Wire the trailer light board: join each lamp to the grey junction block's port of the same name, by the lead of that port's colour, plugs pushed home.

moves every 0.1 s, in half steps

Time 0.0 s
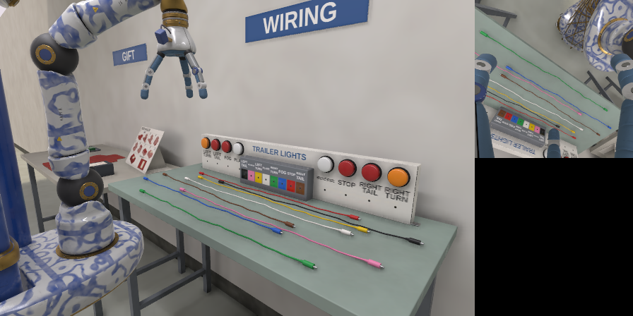C513 R464502433500600500422500562142t500418647i571541647m429541647e393479429

Rt500501500i499499500m501499500
Rt500506500i492495501m508495501
Rt500524506i476486506m524486506
Rt500543506i471483505m529483505
Rt500544503i471483502m529483502
Rt500548494i471483498m529483498
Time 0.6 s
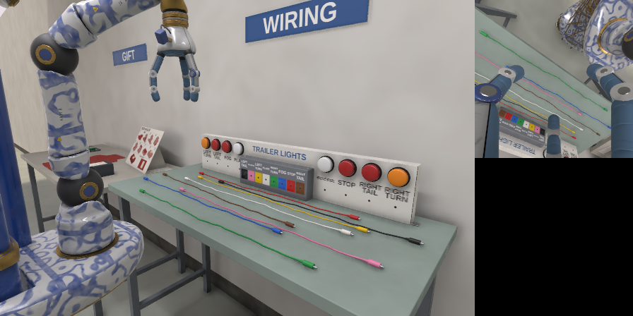C513 R464502433500600500422500562079t500457653i543525652m457525652e393479429

Rt500546484i472484495m528484495
Rt500543476
Rt500538467
Rt500525473
Ri498499499m502499499
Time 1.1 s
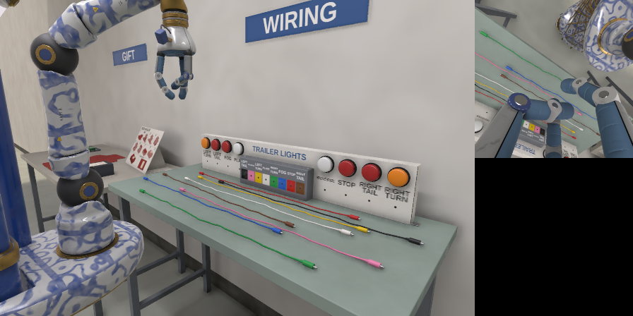C513 R464502433500600500422500562022t500520618i516509647m484509647e393479429

Rt500505493
hold
hold
Rt500500497
R505506502496502500500
R511514506487508501500
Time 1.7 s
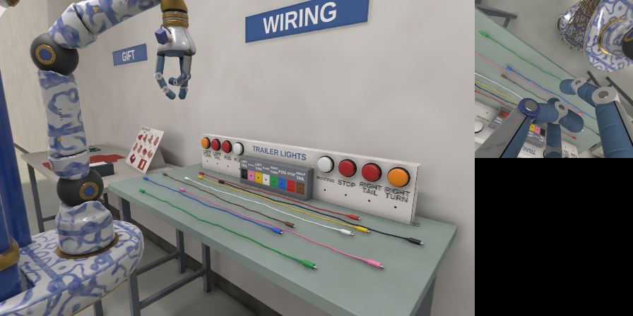C513 R465502433500600499422501563024t500525609i515508647m485508647e393479430

R520522511481512501500
R529532514472516501500
R537544515465518499500
R545554514461518499500t500500501
R553562513457518496500
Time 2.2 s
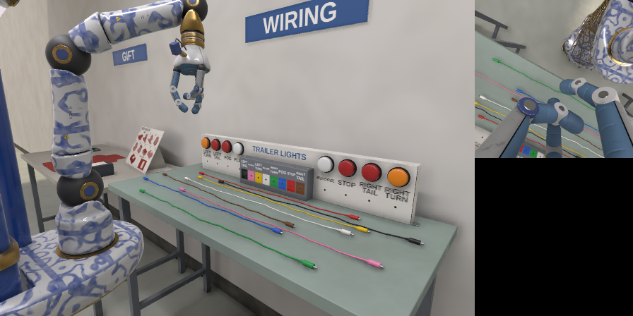C513 R473512435497596473432518571024t500525609i515508647m485508647e399478437

R559572512454516493500t500500501e542506545
R565582512451512490500t500500502e549508536
R570594508451506486500e561512527
R574600513458498483500e562516520
R571604516466492481500e565518512
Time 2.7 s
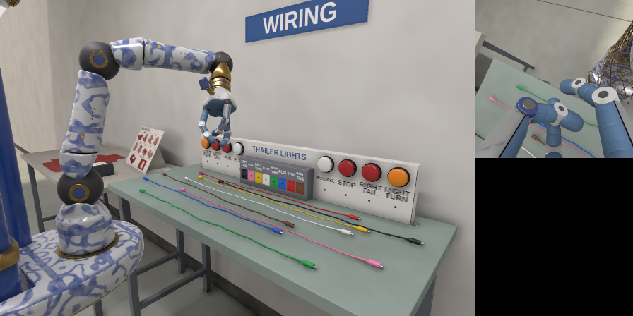C513 R490534437502577436441553561024t500526611i515508647m485508647e413481446

R567608522475486480500e565520501
R561610527485480480500e563522489
R554608536493476479500e559522480
R546602544504474479500e554522473
R536592550514476481500e547522468
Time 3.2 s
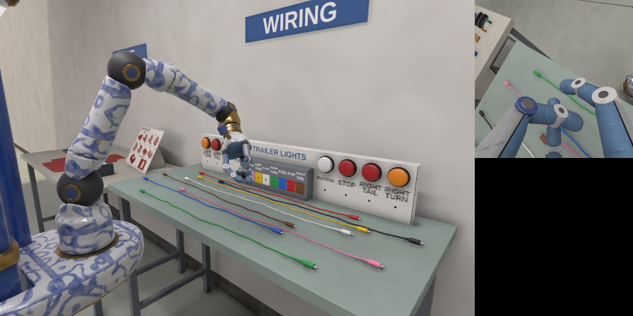C513 R506562445526566429443569544024t500526611i515508647m485508647e431487444

R525578555519476483500e539520464
R518562555524478484500e532518463
R513548553524482484500e524516464
R508536546523486486500e519514468
R503524538518488492500e513510473
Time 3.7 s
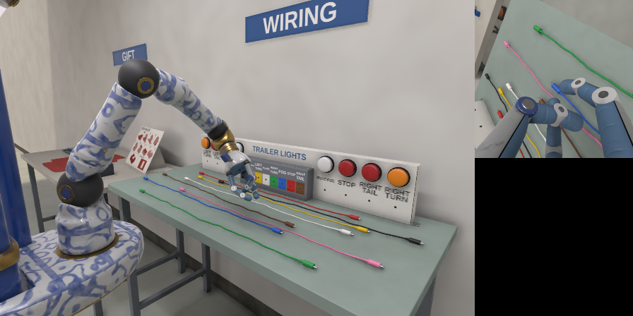C513 R511578459546572448445569548024t500526611i515508647m485508647e439492435

R500514526513492495500e508506482
R501506513507496497500
hold
hold
R500500500
hold
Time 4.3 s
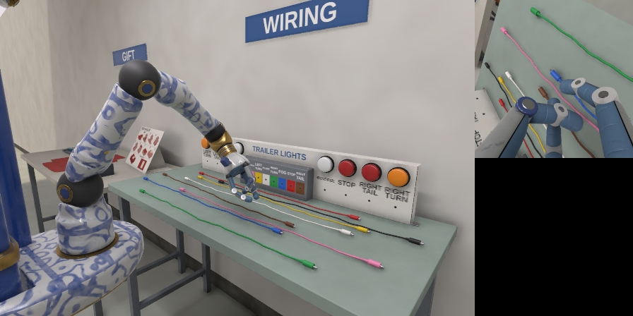C513 R511580463549574455445567550024t500526611i515508647m485509647e440493433

R504506500
R516522498
R528540495
R537554491
R539560490
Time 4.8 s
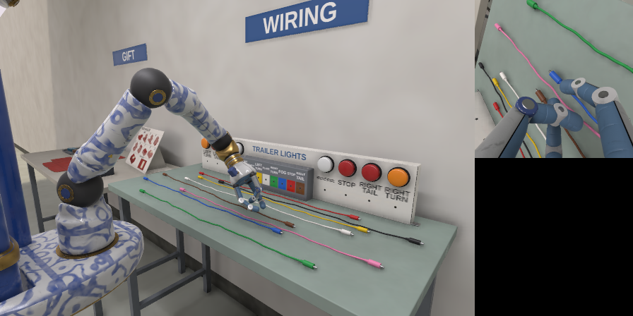C513 R517589462549574455445567550024t500525611i515508647m485508647e447498433

R538560493e547544498
R532552493e540540497
R522544495e530530499
R512534497
R506526500
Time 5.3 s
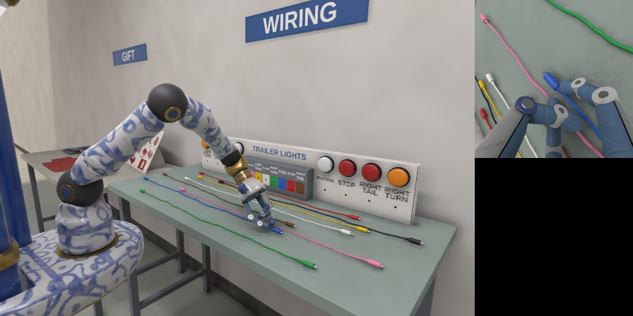C513 R524601461549574455445567550024t500526611i515508647m485508647e456507433

R502518499
hold
hold
hold
R502504499
R506508500
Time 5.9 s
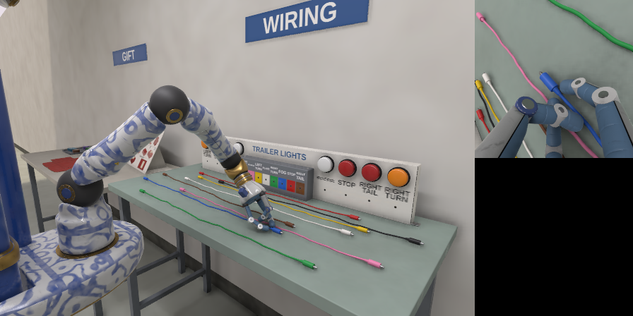C513 R524603461549574455445567550024t500526611i515508647m485508647e457508434

hold
hold
hold
hold
R503504501
R506508500
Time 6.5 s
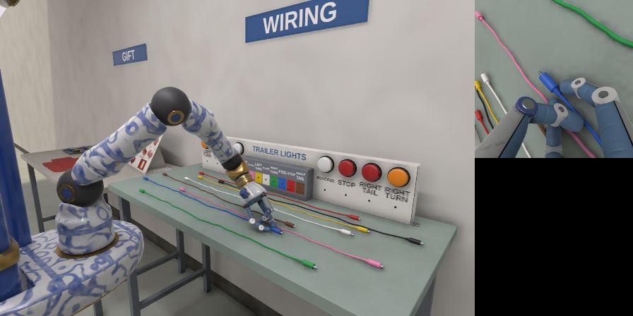C513 R525604461549574455445567550023t500526611i515508646m485508646e458509434

hold
Ri501504502m498503502
Ri501506502m496505503
Ri501508503m495507504
Ri502510503m494508504
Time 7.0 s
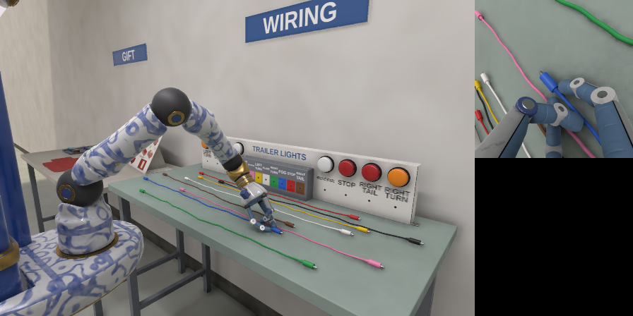C513 R525604461550574455445567550022t500525611i514507646m486508646e459510434

R502502499i503512503m493509504
R502498499
R503500497
R507504495
R505508496i502495499m501496498
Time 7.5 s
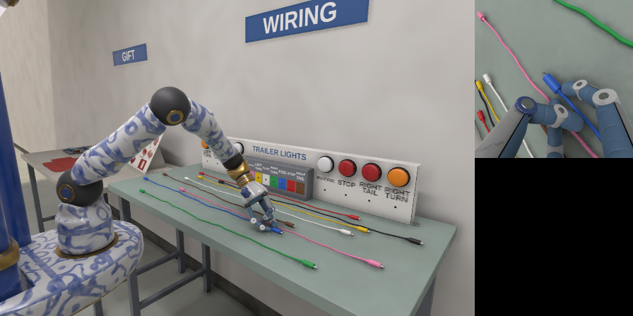C513 R526603460550574455445567550026t500525611i514512647m484511648e458509434

R505514496i503492498m501494497
Ri504490498m502492496
Rm502496497
Ri501501501m501501500
R500500500i498505501m500504502
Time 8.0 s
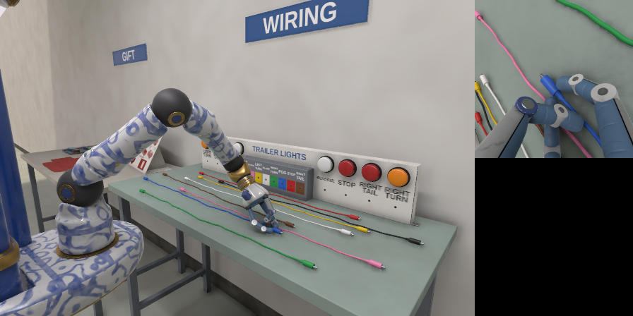C513 R526605460549574455445567550022t500526611i517503646m486504644e459510434

Ri487500499m513496498
Ri473492484m521491488
Ri473494483m521490486
Ri473495481m524491481
Ri472498481m525495482
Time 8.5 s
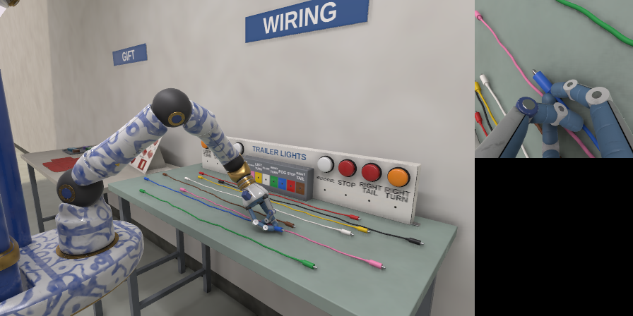C513 R526605460549574455445567550011t500525611i508501642m493497641e459510434

Ri471501480m525496482
hold
Rt500500499i472498480m524498483
Ri484493486m515501489
Rm510503494
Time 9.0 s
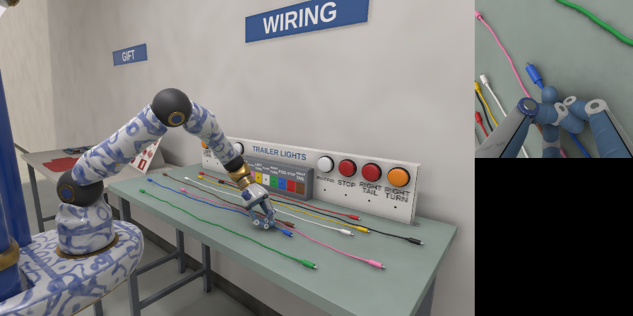C513 R526605460549574455445567550020t500526610i488511634m508490628e459510434

hold
Rt500500502
hold
R500498500
R501488502i491491489
R503476501500502500500
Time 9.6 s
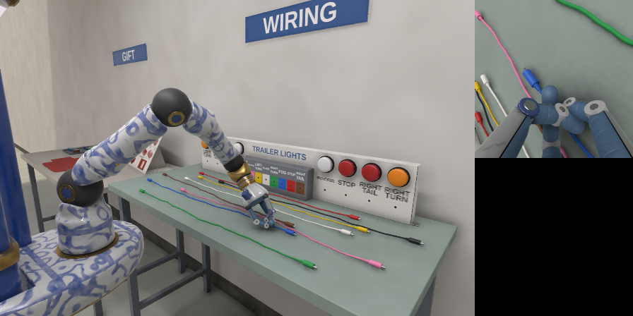C513 R526604460549574455445567550022t500527609i487511633m509490628e458510434

R509468505500504500500t500499502e495494498
R515468511500504500500t500499502
R522474512500504500500
R520482511500504500500
R514490507
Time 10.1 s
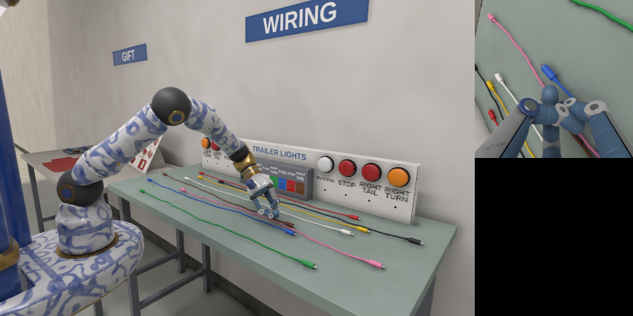C513 R530597462548574453447567552022t500527609i487512633m509490628e458509435

hold
Rt500499502
hold
Ri499490501m506503498
Ri521497511m481517517
Ri525497512m480517517
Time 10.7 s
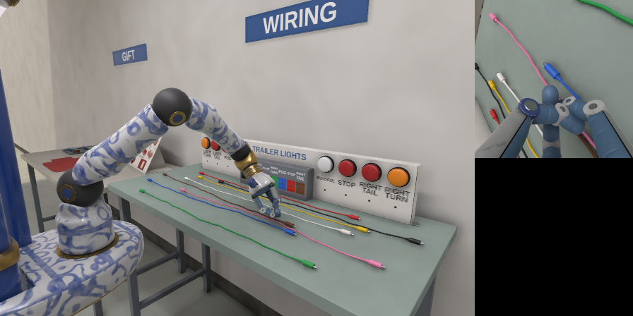C513 R531597462548574453447567552018t500527609i491510638m507492631e459510435

Rt500499501i523499508m479516515
Rm485511508
Rt500499500i506500501
Rt500500501
Rm499501501
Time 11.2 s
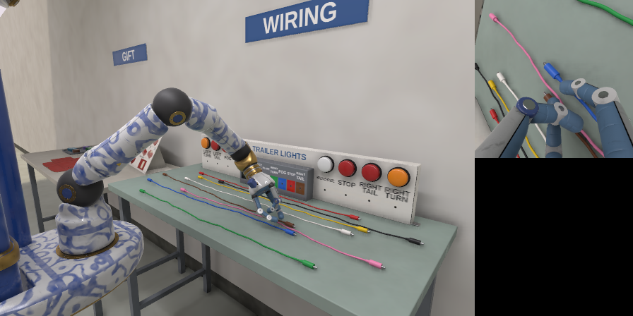C513 R531597462548574453447567552024t500525611i515509646m485508646e459510435

hold
hold
R512510487500502500500
R522522474500504500500
R524530473
R518528482499502498500
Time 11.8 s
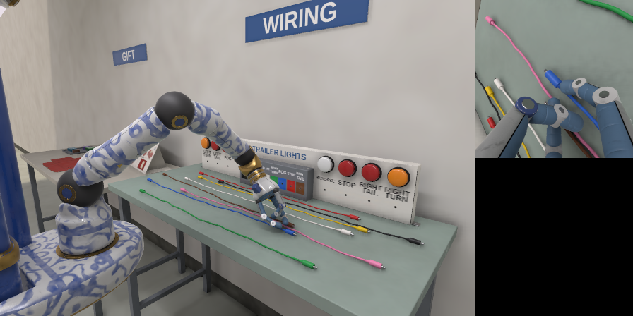C513 R534601459547575452448567553024t500526611i515509646m485509647e461512435

R511524489
R505520496
R502512499e506510493
Rm499501500
Ri500502502m498503501
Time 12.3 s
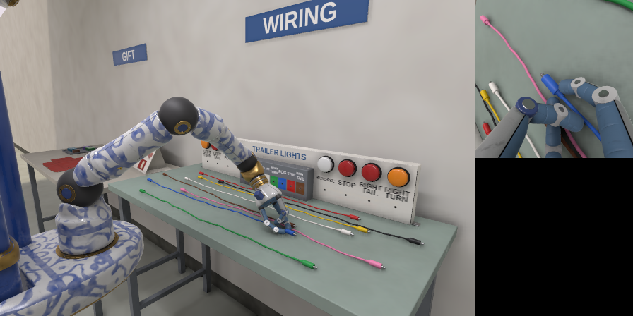C513 R536605457547574452448567553022t500526611i515507646m486507646e463515434

Ri500504503m497505502
Ri500506503m497506502
Ri501508503m496508503
R500504500i503510503m496509503
hold
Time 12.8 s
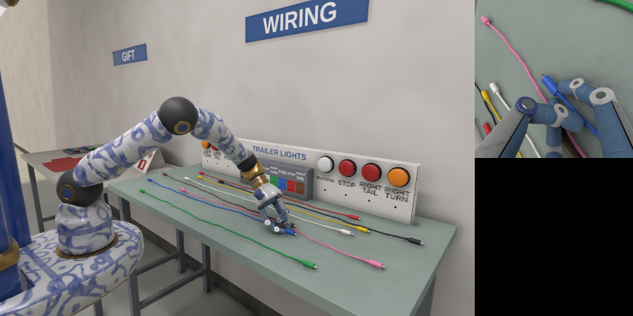C513 R536604457547574452449568553023t500526611i513508647m485508647e462515434

hold
hold
Ri500500499m501499500
Ri482489488m519488489
hold
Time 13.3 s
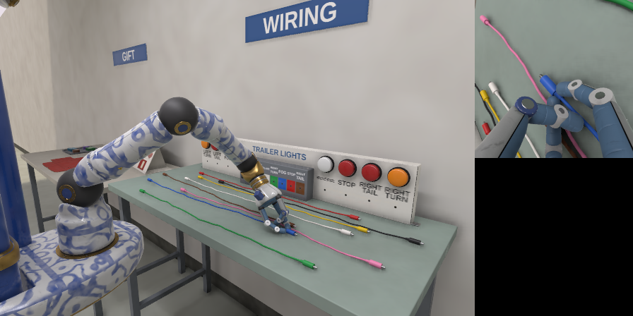C513 R536605457547574452448567553014t500526611i509503644m491504644e463515434

hold
Ri488498493m513498493
Ri488501494m512500494
hold
hold
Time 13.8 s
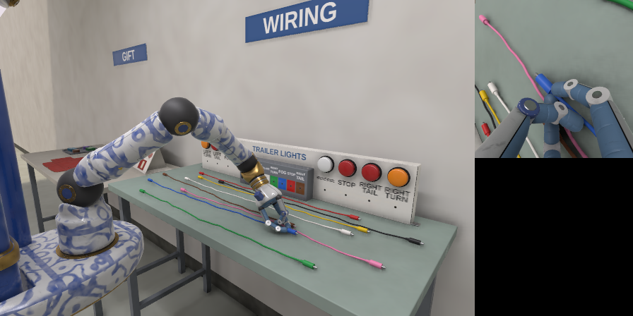C513 R536605457547574452448567553013t500526611i509501643m491501643e463515434

Rt500500499i488499494
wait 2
R500478500500494500500
R499458498500488500500
R497446497501478502500
R499446498501468502500
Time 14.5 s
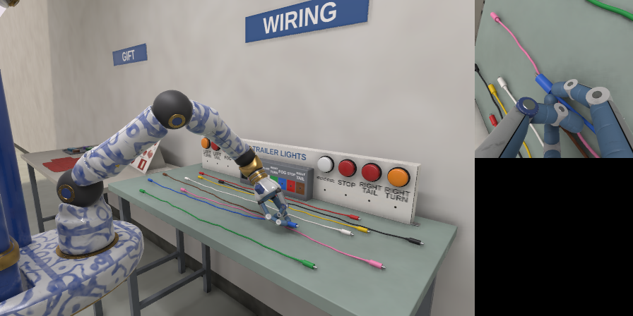C513 R536598457551574456444567548013t500526610i509501643m491501643e458510431

R499446498500462500500e454456461
R497446497500462500500e451458460
R497446497500462500500e451460464
R498446501500462500500
R499448507498462501500
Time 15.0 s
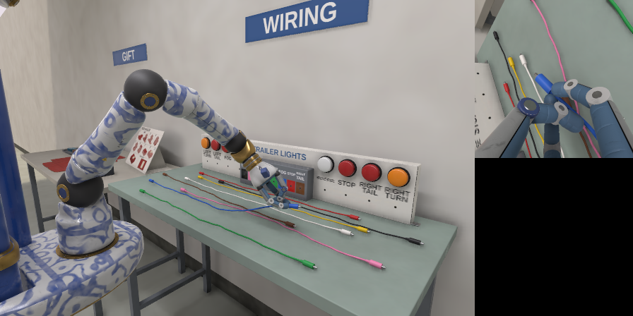C513 R536584457563574476431567526012t500526610i509501643m492501643e445499422

R498452516499462503500
R497464529501462502500
R494478539501462502500
R495494545500462500500e496504480
R496504549500462500500e506512478
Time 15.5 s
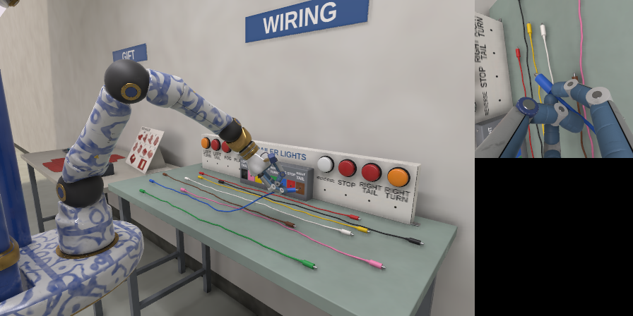C513 R535576466566575498425566501012t500526610i509501643m492501643e439495417

R495508550501462502500e511514478
R495510550501462502500e513516479
R495510550501462502500e517520478
R496510549501462502500e521526476
R496510547500462500500e524530475
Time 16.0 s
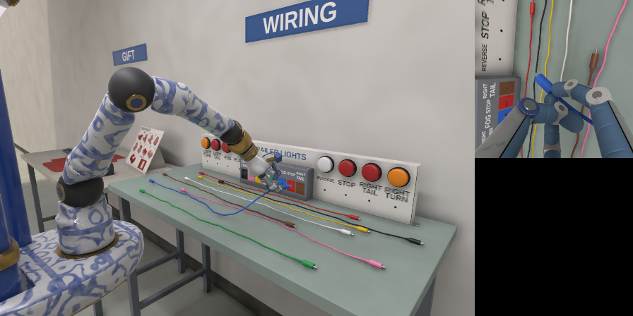C513 R533578480562576521428565475012t500526610i509501643m492501643e443500412

R495512550502462499500
R495512550501462502500
R495510550501462502500
R496510549501462502500
R494512554500464500500
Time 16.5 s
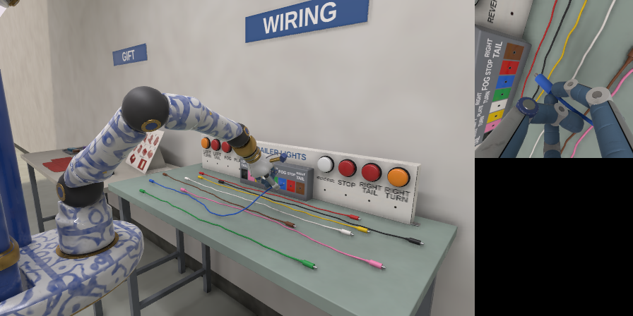C513 R531581494550576541441565452012t500526610i509501643m492501643e452511407

R492516575500476500500
R489520595
R491524603e534506577
R495526599e533514580
R508534583e533524571
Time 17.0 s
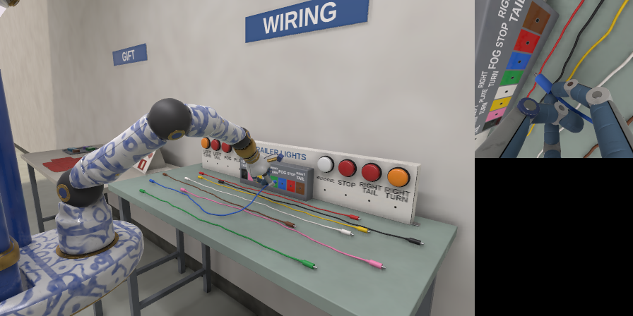C513 R529587517545576546446564446012t500526610i509501643m492501643e461516421

R519540568
R523538547
R522532528
R513518512
hold
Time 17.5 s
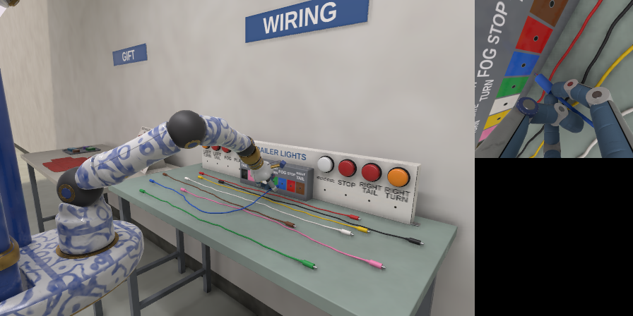C513 R534596529545576546446564446012t500526610i509501643m492501643e467523433

hold
hold
hold
hold
R505496507500502500500
R508492514500504500500
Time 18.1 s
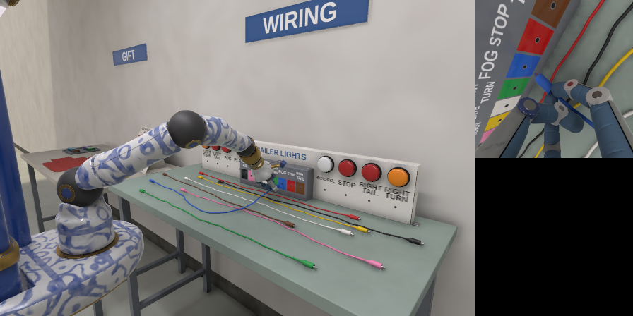C513 R535595530546576545445565447012t500526610i509501643m492501643e468523433

R511492517500504500500
R511494515
R510498513500502500500
R507502512
R506504510
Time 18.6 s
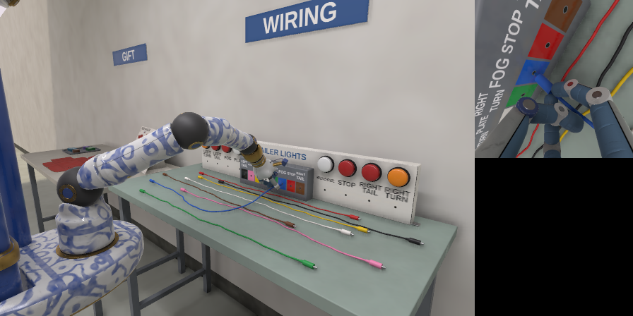C513 R537595533547577544444564448012t500526610i509501643m492501643e468525438

R506502510
R509498511
R512494513
R514494514
R515494515
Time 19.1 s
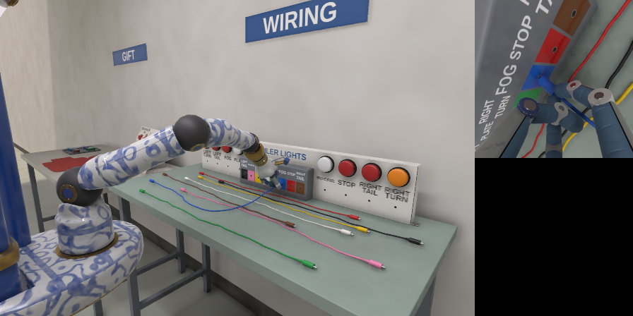C513 R539594536547577544444564447015t500526610i509505644m491506644e469527440

R517496519t500500501
R517496521i488492493m512492493
R512498514
R512500513i487492493m511492493
hold
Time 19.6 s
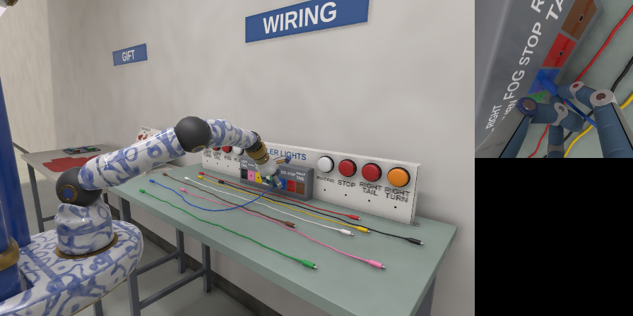C513 R541593537547577544444564447018t500526611i509509645m492510644e470528442

hold
R505504507
R499506503
R495506498e502502488
R494504496e501502487
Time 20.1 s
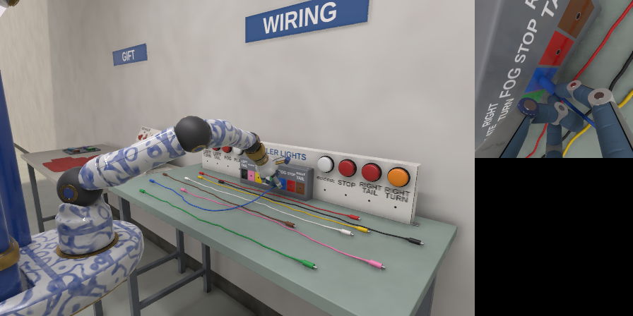C513 R540594536547577544444564447014t500526611i509504644m491505644e470528441

R497502497e500500494
Ri487497494m511497494
Ri488499494
hold
Ri504503499m495503499
Ri512507498m488507498
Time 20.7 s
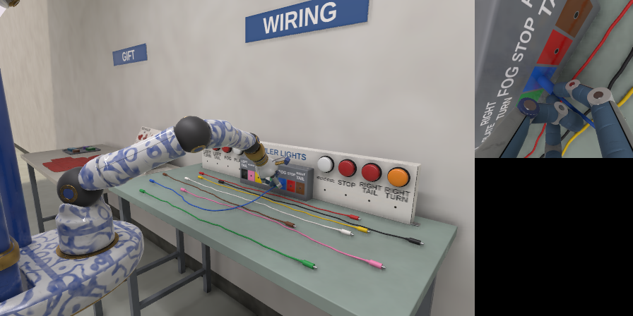C513 R540594536547576544444565448015t500526611i510504643m490504643e470528440

hold
Rt500500499i513508499m489506500
Ri502502502m499501503
Ri497500504m503499504
Rt500500501i494498504m505498504
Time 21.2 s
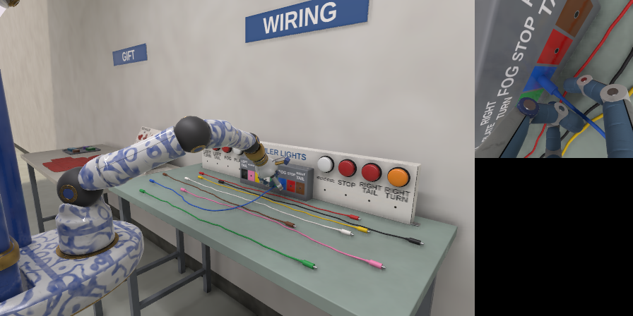C513 R539594536547576544444565448030t500526610i519510645m482510645e470528440

Ri495498502
Rm503499501
hold
hold
R490482491500502500500i499500501
R481464480500508500500
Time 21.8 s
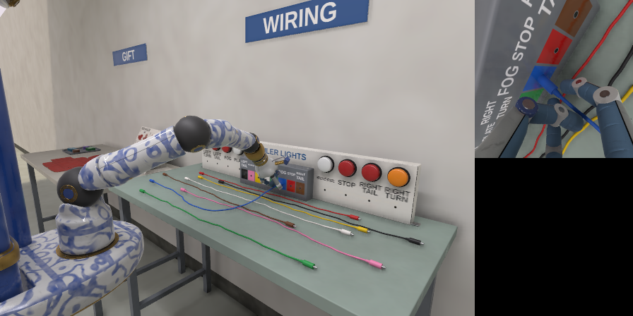C513 R539593535547576544444565448024t500526611i516508646m485508646e469526439

R478452462500518500500
R485450448500526500500
R504464431500532500500
R522482422500536500500e477468481
R537496416500536500500e487482484
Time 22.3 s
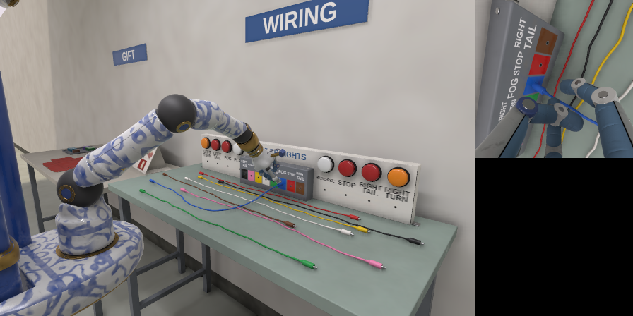C513 R538583520557576532434565463024t500526611i515508647m485508646e461513434

R540502419500536500500e491490489
R542504418499536498500e494492492
R542506418499536498500e498496494
R544504417499536498500e500500496
R542504418500538500500
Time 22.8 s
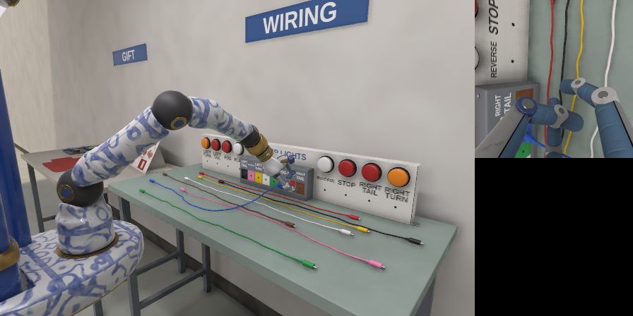C513 R550584498565575512426566486024t500526611i515508647m485508646e460511431

R542504418500538500500
R542506418499536498500
R542506418499536498500
R544506417499538498500e515522500
R545508419499538498500
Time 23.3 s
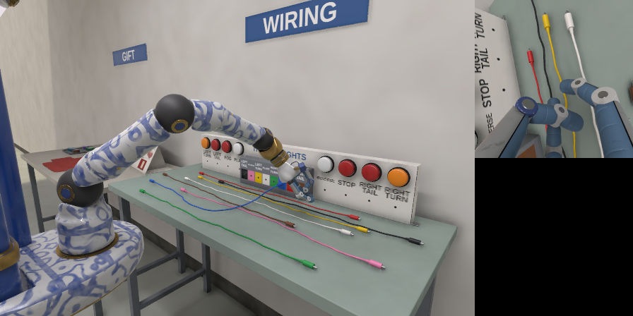C513 R561586475565575490426566512024t500526611i515508647m485508646e462514431

R544514423499536498500
R540526438499532498500
R535538453499528498500
R525542472499520498500
R516538487500512500500
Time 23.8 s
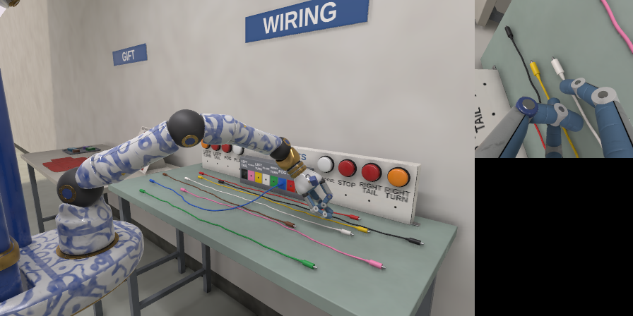C513 R571594460561575473432567531024t500526611i515508647m485508646e468524434

R507524497
hold
hold
hold
R517512493499502498500
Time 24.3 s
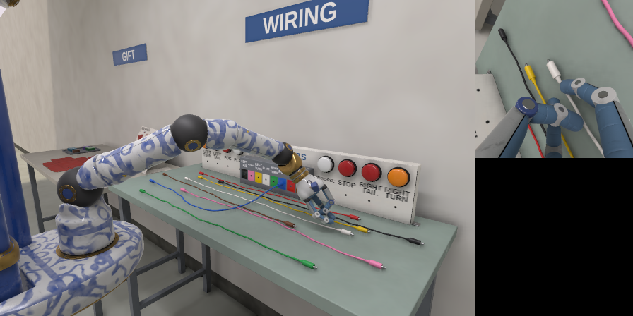C513 R573597459560575471433567533024t500526611i515508647m485508646e469526435

R530522488497504499500
R530530488
R520530492500502500500e515536505
R511524495e512526502
R507520497e506516500
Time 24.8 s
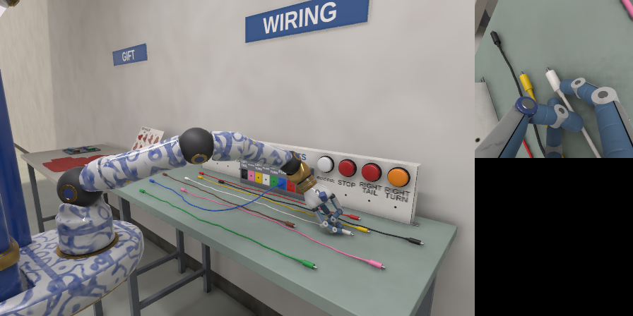C513 R578604457559574469434567534024t500526611i515508647m485508646e473535438

R502512499
hold
Ri501504500m499503501
Ri501506501m499505502
Ri502508501m498506502
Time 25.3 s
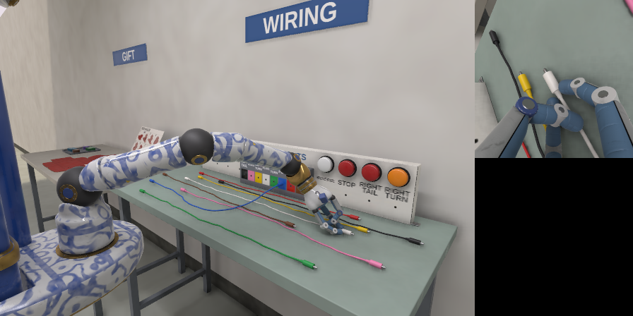C513 R578605457560574470434567534023t500526611i514507646m486507646e473536438

Ri484494493m516493493
Ri480490488m520490488
Ri483490490m517491490
Ri486495492m514496492
Ri487500494m513500494
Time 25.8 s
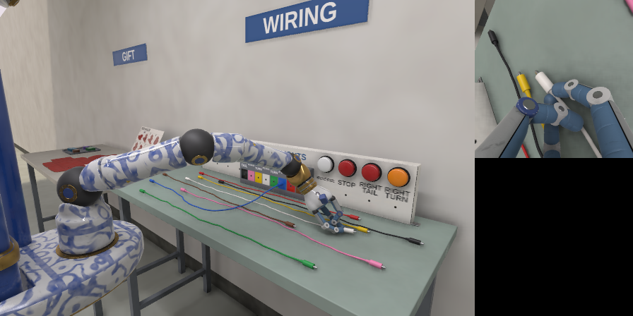C513 R578605457560574469434567534013t500526611i508501643m491501643e473536438

hold
hold
Rt500500499i487499493
hold
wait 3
R500476500500496500500
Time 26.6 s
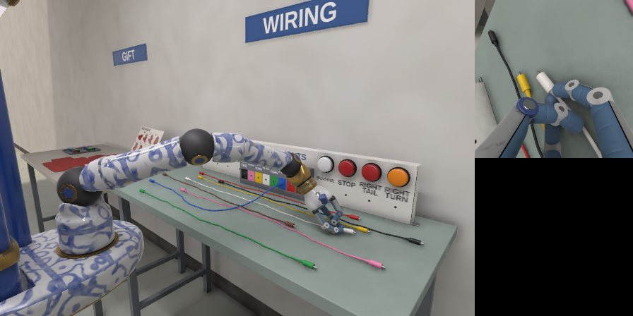C513 R578605457560574470434567533013t500526610i508502643m491502643e473536438

R500452500500492500500
R498432496500480500500
R498424496500470500500
R497418499500464500500e475456450
R494416502500462500500e474462448
